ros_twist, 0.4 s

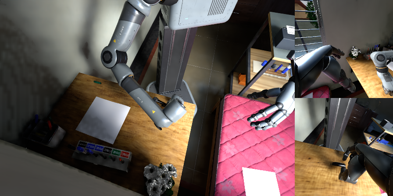R 333 -174 13, -15 -22 -97, -66 74 -7, 10, tips 18 28 107, 26 64 109, 6 44 74, -13 40 66. L 522 45 265, -21 -60 -77, -83 52 -18, 96, tips 17 13 122, 29 -106 123, 6 -107 125, -18 -107 121. Base. Camera 686 -356 754, -50 10 -86, 21 98 -1

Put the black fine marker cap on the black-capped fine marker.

right_twist: {linear: {x: -0.001, y: 0.001, z: -0.036}, angular: {x: 0.00, y: 0.00, z: 0.00}}
right_gripper: {position: 0.002}
right_thumb: {thumb_x: 0.000, thumb_y: 0.013, thumb_z: -0.002}
right_index: {index_x: 0.000, index_y: -0.015, index_z: 0.000}
right_middle: {middle_x: 0.000, middle_y: 0.000, middle_z: 0.000}
right_ring: {ring_x: 0.000, ring_y: 0.000, ring_z: 0.000}
left_twist: {linear: {x: 0.000, y: 0.000, z: 0.000}, angular: {x: 0.00, y: 0.00, z: 0.00}}
left_gripper: {position: 0.096}
left_thumb: {thumb_x: 0.000, thumb_y: 0.000, thumb_z: 0.000}
left_index: {index_x: 0.000, index_y: 0.000, index_z: 0.000}
left_middle: {middle_x: 0.000, middle_y: 0.000, middle_z: 0.000}
left_ring: {ring_x: 0.000, ring_y: 0.000, ring_z: 0.000}
cmd_vel: {linear: {x: 0.000, y: 0.000}, angular: {z: 0.000}}
